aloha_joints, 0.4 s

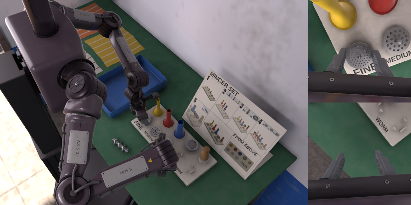R joints -65 48 54 125 -80 -13 26, 221 -418 162, 10 18 -98, 86 -51 0, 60. L joints 64 -4 -110 83 -64 -35 154, 334 -109 43, 20 -7 -98, -35 -94 0, 52. Torso joints 874. Base. Camera -53 -831 1267, 31 51 -80, 85 -53 -1
[1.110, -0.072, -1.916, 1.457, -1.109, -0.617, 2.692, 0.47, -1.133, 0.840, 0.938, 2.183, -1.396, -0.222, 0.458, 0.55, 0.874, 0.000, 0.000, 0.000]

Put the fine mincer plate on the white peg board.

[1.097, -0.075, -1.928, 1.437, -1.086, -0.620, 2.672, 0.41, -1.133, 0.840, 0.938, 2.183, -1.395, -0.222, 0.457, 0.55, 0.874, 0.000, 0.000, 0.000]
